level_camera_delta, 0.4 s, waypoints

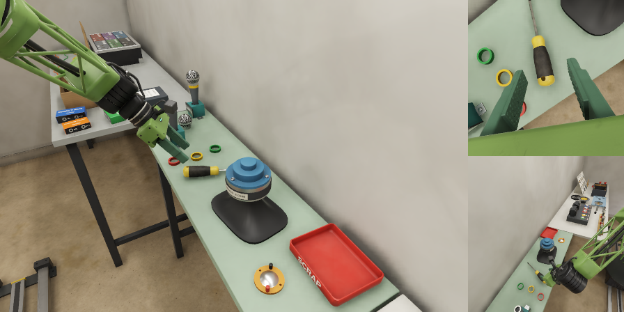R -141 441 660, 61 79 5, 9 0 -100, 56. Base. Camera 530, -1 57 82, 100 2 0

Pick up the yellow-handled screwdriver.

R524551513500500500496 B500500500
